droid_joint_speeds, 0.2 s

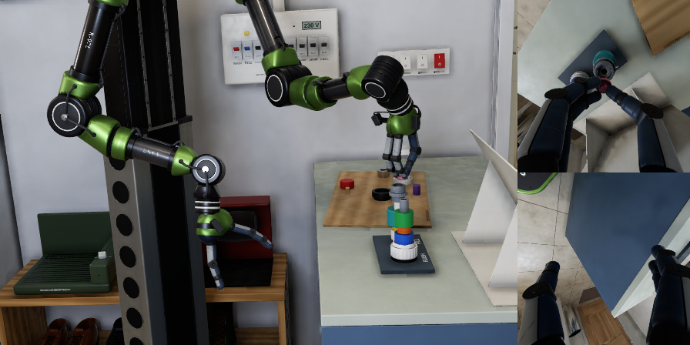R joints -25 -31 103 -17 -74 -21, 296 -146 878, 47 28 -83, 42 76 50, 126, tips 0 -75 146, 12 74 147, -12 74 147. L joints -20 23 81 -41 -104 -95, 591 105 1074, 0 0 -100, 27 96 0, 6, tips 0 12 144, 12 -13 147, -12 -10 147. Torso joints 840. Base. Camera 1230 -1355 1500, -57 78 -26, 82 57 -5

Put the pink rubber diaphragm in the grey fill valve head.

[0.00, 0.00, 0.00, 0.00, 0.00, 0.00, 0.00, 0.000, 0.000, 0.000, 0.000, 0.000, 0.000, 0.000, 0.000, 0.000, 0.00, -0.02, 0.00, 0.00, 0.01, 0.02, 1.00, 0.000, 0.000, 0.000, 0.000, 0.000, 0.000, 0.000, 0.000, 0.000, 0.000, 0.000, 0.000, 0.00]
